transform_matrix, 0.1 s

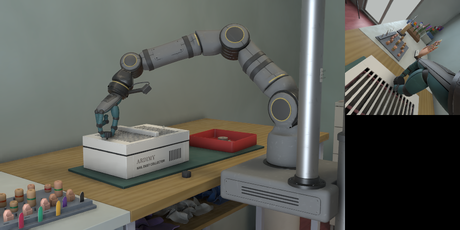R 475 314 125, 0 0 -100, 12 99 0, 11, tips 12 23 104, 13 55 105, 5 38 53. Base. Camera -517 1225 385, 63 -76 -15, -77 -63 -1
matrix: -0.993 0.116 0.000 0.475 0.116 0.993 -0.004 0.314 0.000 -0.004 -1.000 0.125; gripper: 0.011; thumb: 0.012 0.023 0.104; index: 0.013 0.055 0.105; middle: 0.005 0.038 0.053
base: 0.000 0.000 0.000

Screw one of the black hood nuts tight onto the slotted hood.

matrix: -0.882 0.472 -0.001 0.475 0.472 0.882 -0.004 0.313 -0.001 -0.004 -1.000 0.123; gripper: 0.000; thumb: 0.014 0.036 0.101; index: 0.015 0.043 0.101
